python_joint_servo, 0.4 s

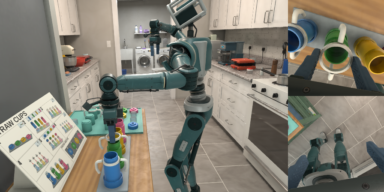R joints 127 46 -92 121 -55 98 -103, 316 -156 371, 0 0 -100, 0 -100 0, 110. L joints 107 115 -103 82 -98 92 -3, 189 694 147, 0 0 -100, 48 -88 0, 59. Torso joints 472. Base. Camera -205 1281 522, 38 -87 -30, -92 -39 -3
right.servo_j([2.222, 0.811, -1.601, 2.107, -0.953, 1.714, -1.805])
right.gripper.move(0.110)
left.servo_j([1.874, 2.004, -1.801, 1.437, -1.703, 1.598, -0.059])
left.gripper.move(0.059)
torso.move(0.472)
base.move(0.000, 0.000, 0.000)

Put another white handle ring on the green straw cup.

left.servo_j([1.871, 2.005, -1.819, 1.434, -1.699, 1.574, -0.059])
left.gripper.move(0.044)
